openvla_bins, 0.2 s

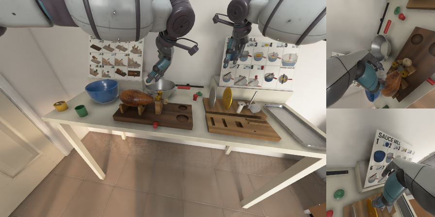R 368 -250 591, 1 81 59, 77 -38 51, 59, tips 21 4 153, 21 112 155, 9 54 93. L -55 -137 502, -62 69 39, -21 33 -92, 31, tips 22 -34 153, 34 -85 154, 9 -86 154. Base. Head 0 36. Camera 393, 0 -80 -59

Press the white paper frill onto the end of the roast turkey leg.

128 128 128 128 128 128 126 128 128 128 128 128 128 128 128 128 171 136 120 128 116 151 34 128 128 128 128 128 128 128 128 128 128 128 128 128 128
